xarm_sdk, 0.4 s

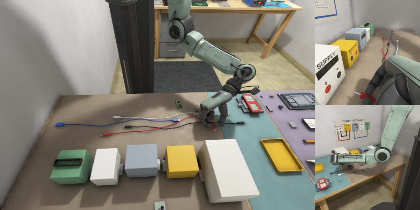R 481 -260 27, 33 -49 -81, -83 -56 0, 0, tips 22 41 128, 25 65 130, 8 54 76, -14 52 67. Base. Camera 453 -673 564, -33 56 -76, 84 54 3
arm.set_servo_cartesian([481.0, -260.1, 27.2, -179.9, -36.1, -56.2])
arm.set_gripper_position(0)
arm.move_thumb(22.4, 41.3, 128.1)
arm.move_index(24.8, 65.3, 130.3)
arm.move_middle(8.0, 54.5, 75.5)
arm.move_ring(-14.2, 52.0, 67.1)
base.move(0.0, 0.0, 0.0)

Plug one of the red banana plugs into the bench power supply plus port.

arm.set_servo_cartesian([485.0, -265.3, 26.9, -179.9, -33.6, -56.4])
arm.move_thumb(23.6, 49.6, 124.6)
arm.move_index(26.1, 58.4, 126.8)
arm.move_middle(8.0, 53.7, 76.2)
arm.move_ring(-14.2, 52.1, 67.2)
